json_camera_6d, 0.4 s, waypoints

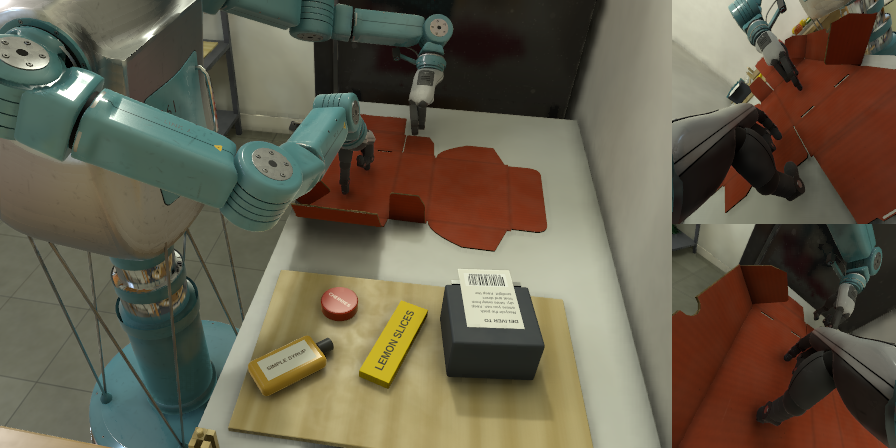R 43 -100 1174, 1 77 63, 49 -55 67, 55, tips 14 -3 124, 14 91 125, 6 44 73. L 181 -209 1298, -2 86 52, 21 -50 84, 26, tips 16 -18 107, 16 -75 108, 6 -44 74. Base. Camera 675, -1 -78 -63
{"right": {"position": [0.043, -0.100, 1.174], "rotation": [-0.869, -0.303, 0.391, 0.494, -0.555, 0.669], "gripper": 0.055, "thumb": [0.014, -0.003, 0.124], "index": [0.014, 0.091, 0.125], "middle": [0.006, 0.044, 0.073]}, "left": {"position": [0.181, -0.209, 1.298], "rotation": [-0.978, -0.125, 0.167, 0.207, -0.501, 0.840], "gripper": 0.026, "thumb": [0.016, -0.018, 0.107], "index": [0.016, -0.075, 0.108], "middle": [0.006, -0.044, 0.074]}, "base": [0.000, 0.000, 0.000]}

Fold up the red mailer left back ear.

{"right": {"position": [0.042, -0.087, 1.181], "rotation": [-0.869, -0.304, 0.391, 0.495, -0.548, 0.674], "gripper": 0.052, "thumb": [0.015, 0.002, 0.124], "index": [0.015, 0.092, 0.125], "middle": [0.006, 0.044, 0.072]}, "left": {"position": [0.183, -0.207, 1.301], "rotation": [-0.978, -0.125, 0.166, 0.206, -0.501, 0.840], "gripper": 0.026, "thumb": [0.016, -0.018, 0.107], "index": [0.016, -0.076, 0.108], "middle": [0.006, -0.044, 0.074]}, "base": [0.000, 0.000, 0.000]}
